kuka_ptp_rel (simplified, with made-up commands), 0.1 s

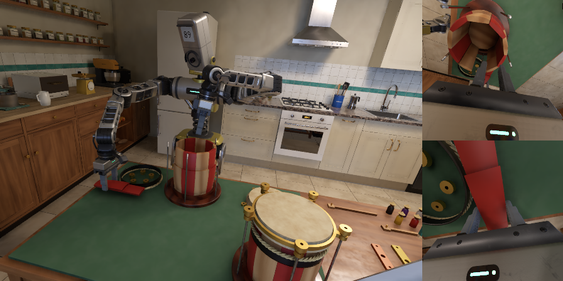R joints 84 19 -110 45 102 -70 -67, 591 -205 43, 0 0 -100, 100 2 0, 54. L joints 112 34 -99 85 110 -86 154, 502 134 304, 8 -15 -99, 97 23 4, 26. Torso joints 476. Base. Camera 1272 341 572, -91 -19 -36, -23 97 8

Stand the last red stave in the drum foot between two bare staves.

R: PTP_REL {A1 0.78, A2 0.43, A3 0.66, A4 0.62, A5 0.36, A6 -1.33, A7 -0.49}
R: GRIP(43.9)
L: PTP_REL {A1 0.11, A2 0.40, A3 0.83, A4 1.26, A5 0.02, A6 0.29, A7 -1.60}
L: GRIP(28.8)
